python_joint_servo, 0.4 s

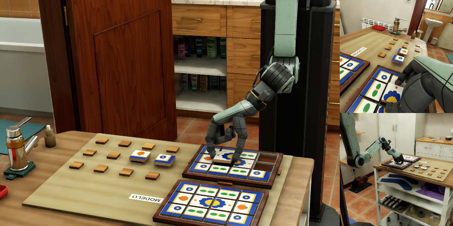R joints -8 2 109 -39 -92 96, 574 -65 47, 40 1 -91, 3 -100 0, 28, tips 19 23 149, 20 88 150, 8 54 76, -14 51 68. Torso joints 651. Camera 1950 375 790, -84 -37 -39, -38 92 -5
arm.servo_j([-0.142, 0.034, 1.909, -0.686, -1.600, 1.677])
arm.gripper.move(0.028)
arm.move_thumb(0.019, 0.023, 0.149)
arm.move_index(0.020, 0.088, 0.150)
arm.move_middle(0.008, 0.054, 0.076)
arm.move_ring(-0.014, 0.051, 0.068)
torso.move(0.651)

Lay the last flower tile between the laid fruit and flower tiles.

arm.servo_j([-0.144, 0.034, 1.907, -0.687, -1.598, 1.680])
arm.gripper.move(0.031)
arm.move_index(0.019, 0.090, 0.150)
arm.move_middle(0.008, 0.053, 0.076)
arm.move_ring(-0.014, 0.050, 0.068)
